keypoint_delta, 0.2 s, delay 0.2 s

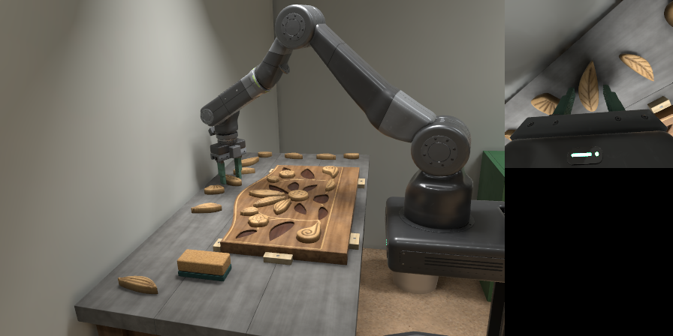R -100 440 1227, 0 100 0, 75 0 66, 54. Base. Camera 1259, -2 32 95, 100 7 0

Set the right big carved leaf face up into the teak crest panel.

R500501500520500517481500483 B500500500
